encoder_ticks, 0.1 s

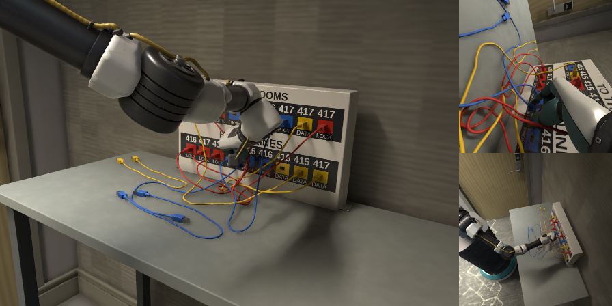R joints 10 58 63 105 -46 -110, 487 -611 937, 58 -30 -76, 59 80 13, 2, tips 11 34 124, 17 58 127, 6 45 63, -10 43 56, -22 42 51. Torso joints 438. Base. Camera -468 -548 1219, 97 -3 -26, -3 -100 3
2167,2713,2769,3245,1530,798,2,11,34,124,17,58,127,6,45,63,-10,43,56,-22,42,51,438,0,0,2048

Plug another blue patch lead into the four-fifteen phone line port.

2168,2713,2767,3245,1529,797,0,17,55,118,20,34,118,6,45,63,-10,43,56,-21,42,51,438,0,0,2048
